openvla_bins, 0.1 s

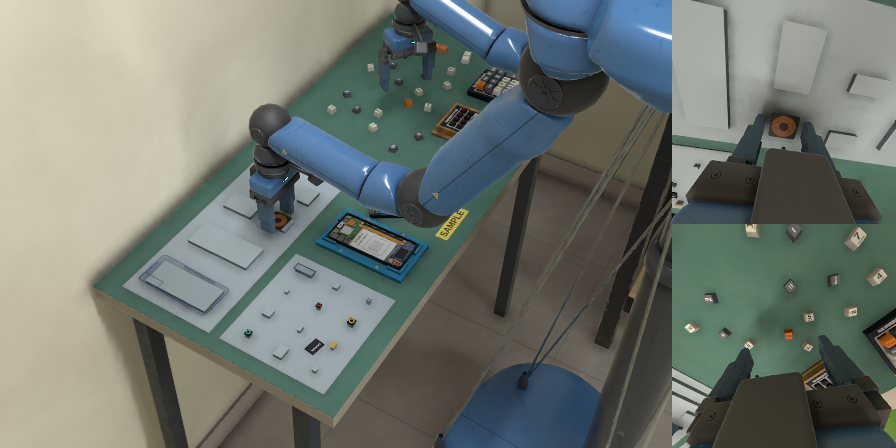R 153 -319 1958, 0 71 71, 92 -28 28, 94. L -112 -15 1727, 1 71 71, 54 -60 59, 53. Base. Camera 2128, 0 -71 -71

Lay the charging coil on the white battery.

128 128 128 128 128 128 255 128 128 128 128 128 128 132 128 128 128
